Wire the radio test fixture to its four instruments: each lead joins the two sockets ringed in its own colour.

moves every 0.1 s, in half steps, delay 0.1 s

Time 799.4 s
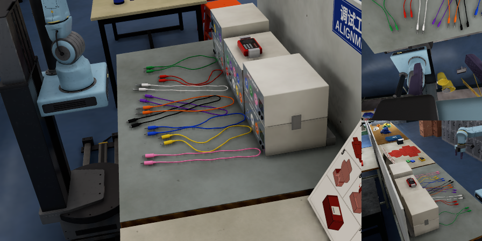C531 R441625694500600500513500401072e361576711

hold
B500497500
B500488500
B500476500
B500464500
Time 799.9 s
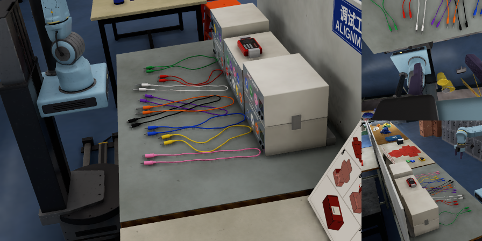C531 R442625689500600499513499401072e361576706

B500454500
B500447500
B500441500
B500439501
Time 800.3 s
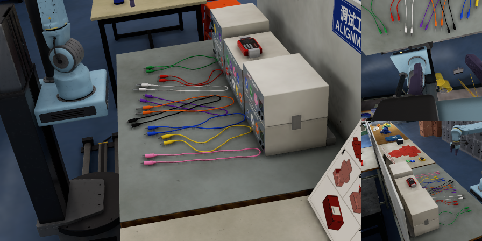C531 R445625666500600500513500401072e364576684

B501438501
B501439500
B499443500
B499450500
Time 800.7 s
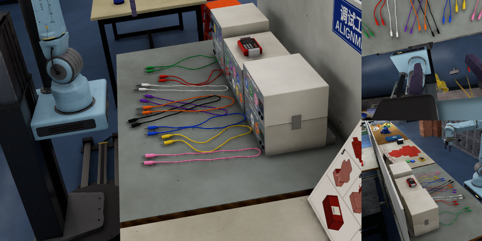C531 R448625640500600500513500401072e368576658

B501459500
B501469500
B500480500
B499492500
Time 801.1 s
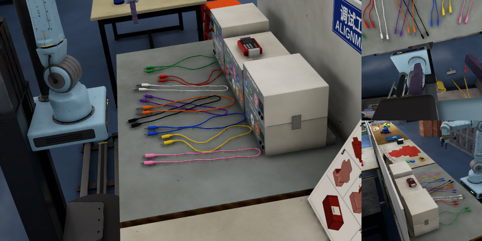C531 R450625625500600500513500401072e370576643

hold
hold
hold
hold
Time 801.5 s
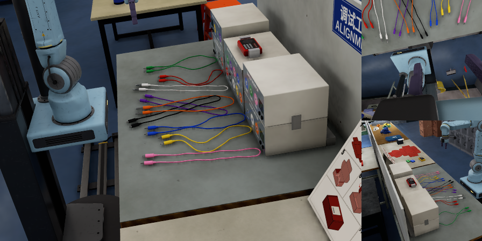C531 R450625626500600500513500401072e370576643

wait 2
E507501
E529504
E561509
E590513
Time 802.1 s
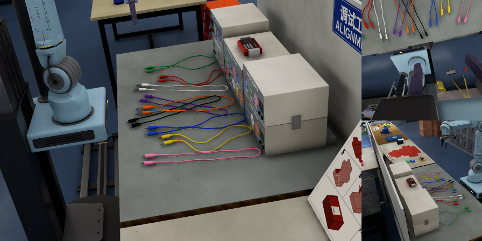C531 R450625625500600500513500401072e370576643

E605515
E599514
E572510
hold
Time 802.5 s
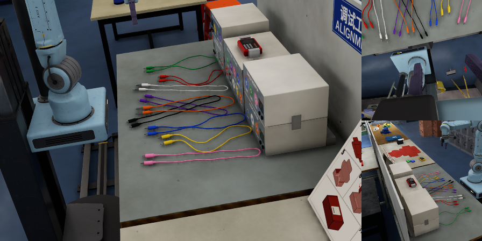C531 R450625625500600500513500401072e370576643

hold
hold
hold
hold
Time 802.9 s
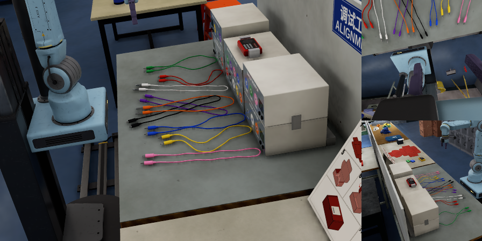C531 R450625625500600500513500401072e370576643

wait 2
R506512503502512502460
R511528506501526504460
R521548509503544508460
R522560513503558510467
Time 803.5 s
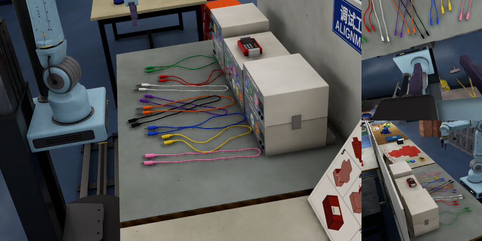C531 R452629626498600501499501400051e374576642

R526572518500568512500
R523578523500576514500
R521580525498580516500
R517580526494582517500
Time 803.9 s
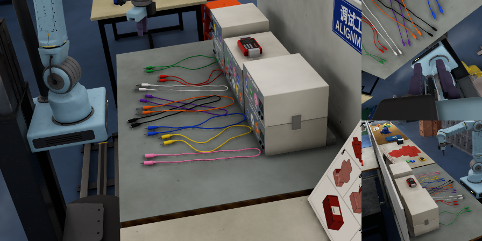C531 R457646631489599505448499414025e385577641

R510576528492582517500
R506576527487582518500
R502572527485580518500
R498572528483582518500
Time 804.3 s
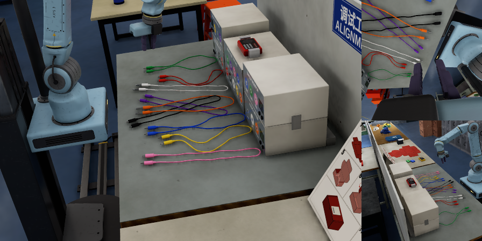C531 R459663637480598507410484460025e397579640

R493570525480582517500
R489566525478580515500
R485568524474580515500
R481566522472580514500
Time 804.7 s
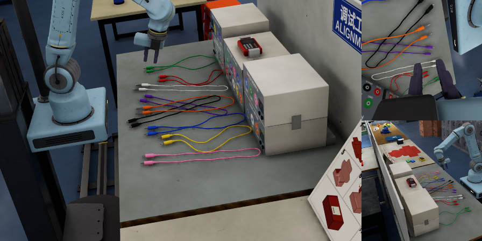C531 R457678642472596507407471522025e406582643

R479568519470580516500
R475568519468580514500
R474568517466578512500
R470568514464574509500
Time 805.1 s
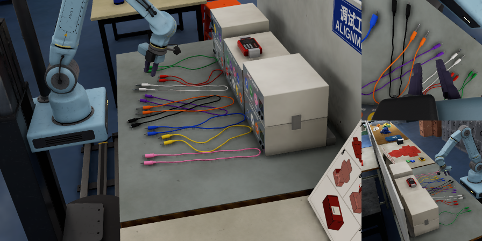C531 R452693647465593503441475576025e416586649

R472564510467566508500
R475558509469558506500
R481544504475544503500
R488530502484528502500
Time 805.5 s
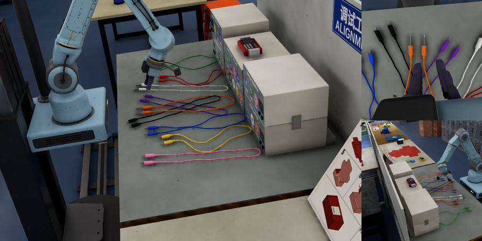C531 R447707649460592498484495599025e424591656

R494516501492514501500
hold
hold
R498520498502500500500
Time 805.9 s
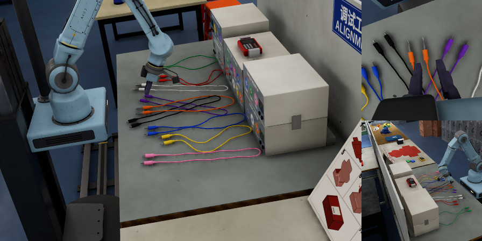C531 R446710649459591497493500600025e425592658

R496544497502502500500
R497558496500504500500
R498558498500504500500
R498546500
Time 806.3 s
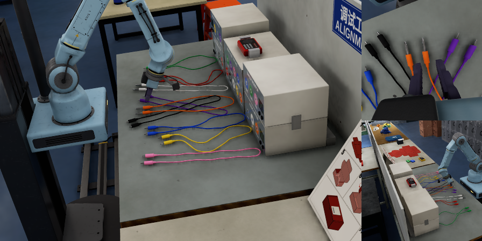C531 R445719648459591498495500600025e434599659

R500536502
R500524502
R500516502
R500508500
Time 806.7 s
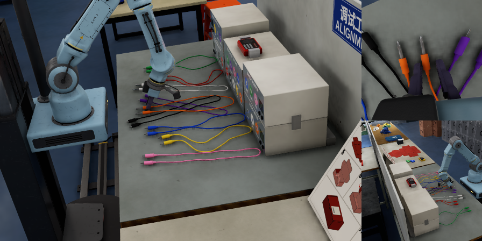C531 R445727649459591499496500600025e439603659

hold
hold
R500504500500500500476
R500502500
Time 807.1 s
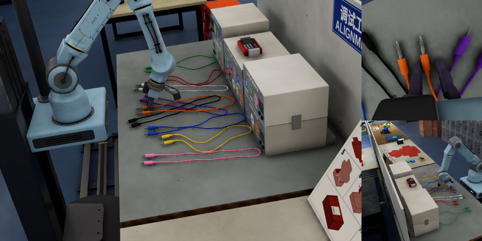C531 R445727649459591498496500600024e439603659

hold
hold
hold
hold
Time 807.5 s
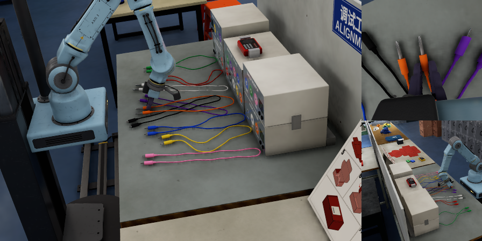C531 R445727649459591499496500600012e439603659

hold
R500482500500498500500e485486490
R502462498500492498500e469472492
R505450493500470498500
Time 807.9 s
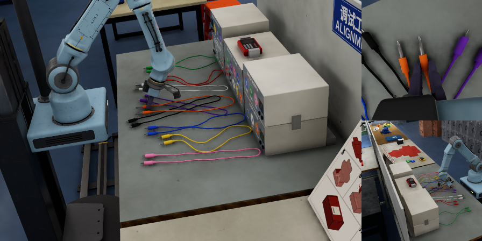C531 R445723648460591498493500600012e435600658

R512448489500446500500
R520450483500430500500
R529456478500420500500
R538464475500414500500
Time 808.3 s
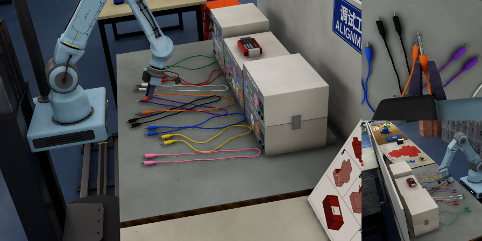C531 R449712645466592479446499584012e426594660

R544470472498412500500
R550478470498414498500
R552486471500416498500
R554490473500416498500e492492485
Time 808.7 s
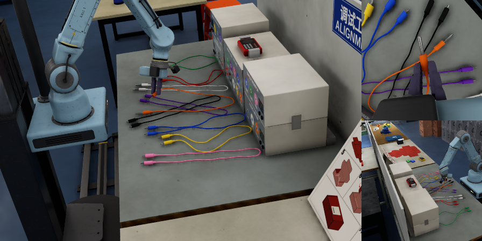C531 R460707639486592463406499533012e422591660

R556496475500416498500e496494481
R558500475500414498500e500498482
R559502480500416498500e502500482
R557504483500416498500e507502481
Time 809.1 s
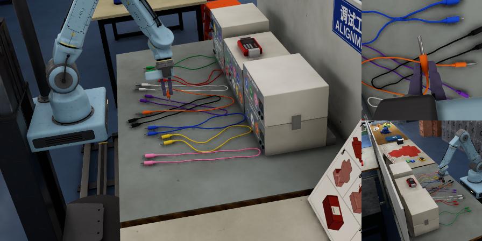C531 R473706634512592462405500469012e422590656

R556508485500416498500e511504475
R558510488500416498500
R558510490500418500500
R551510493500430500500
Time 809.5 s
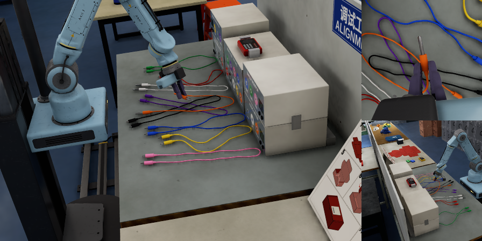C531 R485708631532592477443500418012e425592648

R547510494500440498500
R545512498500446498500
R551516499500448500500e525524417
R559516498502450500500e529534401
